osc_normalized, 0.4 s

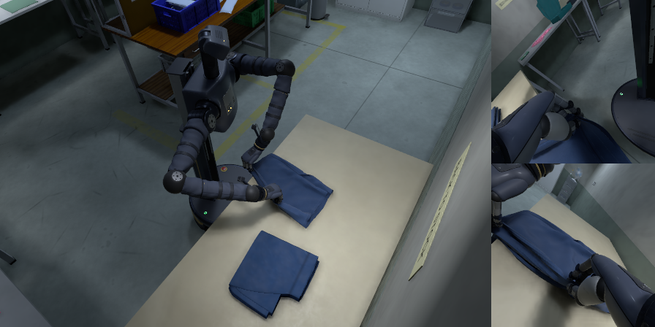R 422 -346 854, 8 11 -99, 59 80 14, 0, tips 16 46 122, 23 58 126, 4 54 124, -13 50 122, -27 51 109. L 253 -160 825, 0 0 -100, 70 71 0, 0, tips 20 -47 122, 31 -56 126, 4 -49 124, -13 -47 122, -27 -49 109. Base. Camera 622 -1170 2147, -23 59 -77, 96 28 -7

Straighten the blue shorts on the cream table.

[-0.046, -0.022, -0.019, 0.076, -0.057, -0.028, 1.00, 0.000, 0.000, 0.000, 0.000, 0.000, 0.000, 0.000, 0.000, 0.000, 0.000, 0.000, 0.000, 0.000, 0.000, 0.000, 0.000, 0.000, 0.000, 0.000, 0.000, 0.000, 1.00, 0.000, 0.000, 0.000, 0.000, 0.000, 0.000, 0.000, 0.000, 0.000, 0.000, 0.000, 0.000, 0.000, 0.000, 0.000, 0.000, 0.000, 0.000]
